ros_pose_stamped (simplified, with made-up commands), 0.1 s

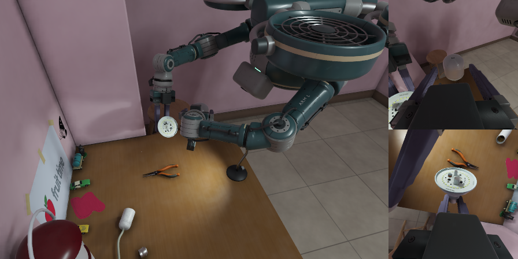R 473 3 90, 16 33 -93, 95 19 23, 20. L 337 11 144, -32 -84 -43, -94 35 1, 80. Camera 537 726 678, -19 -74 -64, -97 25 0
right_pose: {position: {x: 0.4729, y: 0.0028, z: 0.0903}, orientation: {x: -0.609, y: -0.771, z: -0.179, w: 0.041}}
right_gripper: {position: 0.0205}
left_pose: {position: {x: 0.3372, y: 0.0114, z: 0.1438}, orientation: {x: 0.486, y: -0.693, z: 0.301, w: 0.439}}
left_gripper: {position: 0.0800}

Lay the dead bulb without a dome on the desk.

right_pose: {position: {x: 0.4732, y: 0.0028, z: 0.0907}, orientation: {x: -0.608, y: -0.772, z: -0.179, w: 0.041}}
right_gripper: {position: 0.0002}
left_pose: {position: {x: 0.3500, y: 0.0348, z: 0.1702}, orientation: {x: 0.496, y: -0.698, z: 0.305, w: 0.416}}
